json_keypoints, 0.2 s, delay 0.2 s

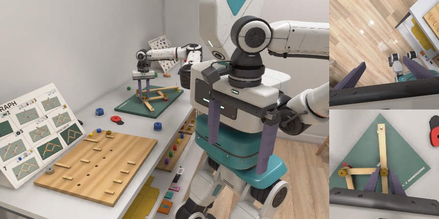R 31 -691 847, 1 0 -100, 91 -42 1, 32. L 349 268 1107, 0 0 -100, 0 -100 0, 128. Base. Camera 749 570 1442, -51 -74 -43, -82 57 -2
{"right": {"points": [30.0, -691.3, 966.6, 7.0, -680.2, 846.4, 54.6, -702.1, 846.7]}, "left": {"points": [349.0, 268.5, 1227.1, 349.1, 194.3, 1107.1, 349.3, 342.3, 1107.0]}, "base": [0.0, 0.0, 0.000]}

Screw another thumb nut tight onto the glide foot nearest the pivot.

{"right": {"points": [30.4, -691.2, 966.6, 20.9, -694.1, 846.6, 40.4, -688.2, 846.7]}, "left": {"points": [349.0, 268.5, 1226.9, 349.1, 194.4, 1107.0, 349.3, 342.4, 1106.8]}, "base": [-0.2, 0.0, 0.000]}
